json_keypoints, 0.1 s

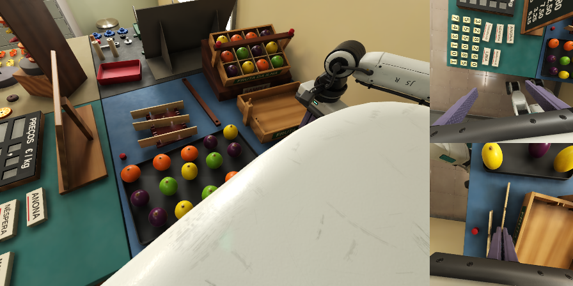R 239 -515 32, 0 1 -100, 96 -28 0, 3. L 364 249 279, 0 0 -100, 0 -100 0, 128. Base. Head -42 52. Camera 126 -50 511, 46 -41 -79, -67 -74 0
{"right": {"points": [238.3, -516.0, 151.6, 227.5, -512.2, 31.5, 249.7, -518.6, 31.6]}, "left": {"points": [363.8, 248.7, 399.5, 364.0, 174.6, 279.5, 363.7, 322.6, 279.4]}, "base": [0.0, 0.0, 0.000], "head": [-0.732, 0.908]}

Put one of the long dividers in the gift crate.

{"right": {"points": [238.2, -516.0, 157.6, 229.0, -512.6, 37.5, 248.2, -518.2, 37.6]}, "base": [-0.3, -0.1, 0.000], "head": [-0.730, 0.908]}
